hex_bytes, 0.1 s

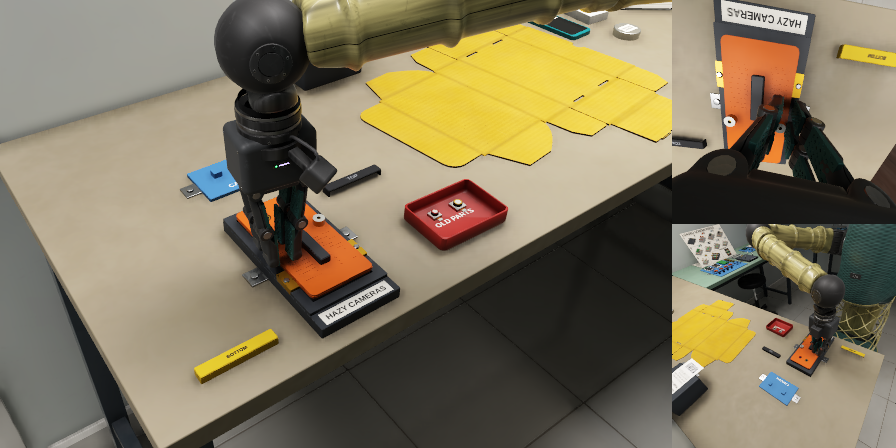R -61 487 556, 0 100 0, -89 0 -46, 14. Base. Camera 536, 1 64 77, 100 -1 0

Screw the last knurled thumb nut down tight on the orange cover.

803810800802802928EBB800800800
